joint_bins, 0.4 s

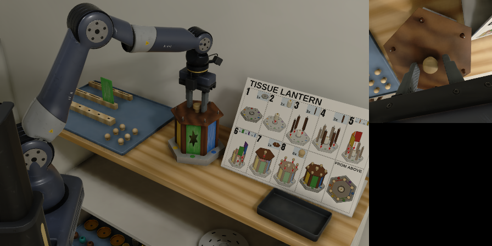R joints 61 39 63 0 78 -25, 318 -466 175, 0 -1 -100, -59 -81 0, 45. Torso joints 422. Base. Camera -862 -384 842, 85 -3 -53, -3 -100 1

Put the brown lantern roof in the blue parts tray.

127 129 127 126 128 131 11 128 128 128 128
